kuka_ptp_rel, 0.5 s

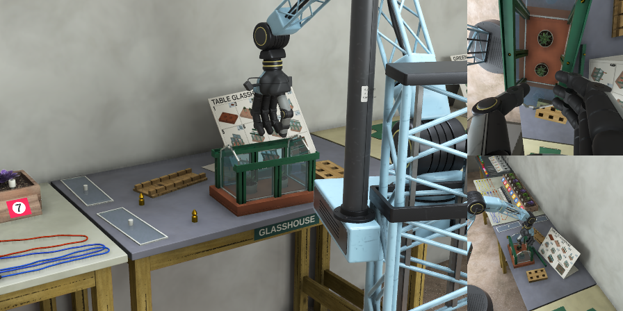R joints -9 28 18 102 -8 58 7, 632 239 207, -11 -3 -99, 92 38 -12, 45, tips 0 -42 176, 30 27 178, 0 26 178, -30 26 178. Torso joints 471. Base. Camera -1418 648 792, 94 -13 -31, -14 -99 -1

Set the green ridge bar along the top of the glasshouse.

PTP_REL {A1 1.51, A2 1.51, A3 -0.24, A4 -3.00, A5 -0.64, A6 -1.06, A7 -3.28}
GRIP(30.1)
SET_thumb({thumb_x 0.0, thumb_y 5.8, thumb_z 0.6})
SET_index({index_x 0.0, index_y -2.2, index_z 0.0})
SET_middle({middle_x 0.0, middle_y -1.2, middle_z 0.1})
SET_ring({ring_x 0.0, ring_y -2.1, ring_z 0.0})
